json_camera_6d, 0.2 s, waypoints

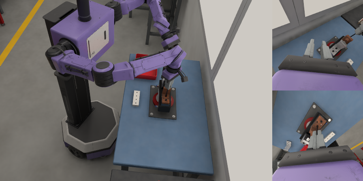R 167 -24 1233, -6 65 76, -72 49 -48, 4. L 245 -192 1363, 48 87 7, -76 46 -46, 26. Base. Camera 1980, 7 -64 -76
{"right": {"position": [0.167, -0.024, 1.233], "rotation": [0.687, 0.580, -0.437, -0.724, 0.494, -0.482], "gripper": 0.004}, "left": {"position": [0.245, -0.192, 1.363], "rotation": [0.429, -0.171, -0.887, -0.762, 0.458, -0.457], "gripper": 0.026}, "base": [0.000, 0.000, 0.000]}

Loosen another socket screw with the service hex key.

{"right": {"position": [0.167, -0.022, 1.233], "rotation": [0.998, 0.055, 0.043, -0.014, 0.764, -0.645], "gripper": 0.000}, "left": {"position": [0.245, -0.192, 1.363], "rotation": [0.429, -0.171, -0.887, -0.762, 0.459, -0.457], "gripper": 0.026}, "base": [0.000, 0.000, 0.000]}
